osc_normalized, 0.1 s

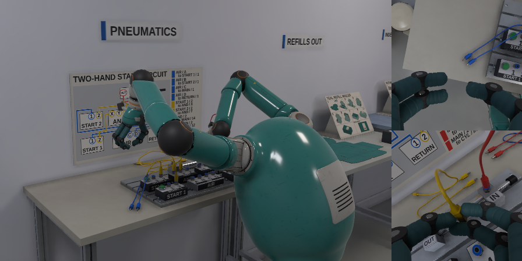R 463 -55 976, 79 -30 -53, -53 -77 -35, 0, tips 0 -9 130, 12 13 132, -12 -2 128. L 346 421 1101, 28 0 -96, 0 -100 0, 21, tips 0 20 130, 12 -19 131, -12 -18 130. Base. Camera -710 1297 1489, 64 -73 -24, -75 -66 2

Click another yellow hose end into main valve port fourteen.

[-0.003, -0.001, -0.003, 0.000, 0.000, 0.000, 1.00, 0.000, -0.013, 0.010, 0.000, 0.009, 0.006, 0.000, 0.006, 0.006, 0.000, 0.000, 0.000, 0.000, 0.000, 0.000, 0.66, 0.000, 0.000, 0.000, 0.000, 0.000, 0.000, 0.000, 0.000, 0.000, 0.000, 0.000, 0.000]
